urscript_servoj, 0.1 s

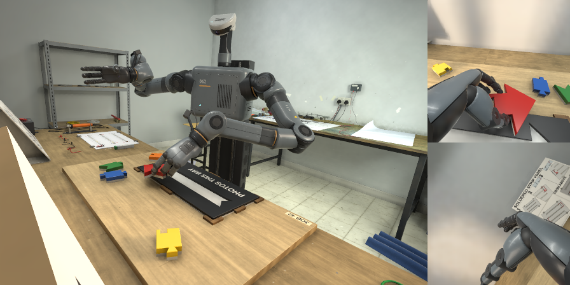R joints -17 76 36 144 -151 59 -24, 514 -284 1214, 89 46 -2, 46 -88 -14, 96, tips 17 -13 122, 29 106 124, 6 107 125, -18 107 121. L joints 28 45 -41 116 39 -57 75, 576 47 925, -5 -60 -80, -100 -4 9, 28, tips 15 -15 123, 26 -74 125, 6 -44 66, -13 -41 58. Torso joints 650. Base. Camera 1140 483 1209, -88 -41 -26, -44 90 6
servoj([-0.3012, 1.3211, 0.6342, 2.5094, -2.6268, 1.0275, -0.4246]) # right
rq_move(0) # right
set_thumb([0.017, -0.013, 0.122]) # right
set_index([0.029, 0.106, 0.124]) # right
set_middle([0.006, 0.107, 0.125]) # right
set_ring([-0.018, 0.107, 0.121]) # right
servoj([0.4889, 0.7927, -0.7081, 2.0277, 0.6845, -0.9935, 1.3140]) # left
rq_move(181) # left
set_thumb([0.015, -0.015, 0.123]) # left
set_index([0.026, -0.074, 0.125]) # left
set_middle([0.006, -0.044, 0.066]) # left
set_ring([-0.013, -0.041, 0.058]) # left
set_torso([0.650])
set_base([0.000, 0.000, 0.0000])

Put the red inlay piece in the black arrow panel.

servoj([-0.3033, 1.3191, 0.6320, 2.5113, -2.6318, 1.0272, -0.4233]) # right
servoj([0.4359, 0.8598, -0.7159, 2.1338, 0.7995, -0.9407, 1.1845]) # left
rq_move(220) # left
set_thumb([0.019, -0.032, 0.121]) # left
set_index([0.025, -0.055, 0.121]) # left
set_middle([0.006, -0.045, 0.064]) # left
set_ring([-0.013, -0.041, 0.057]) # left
set_torso([0.651])
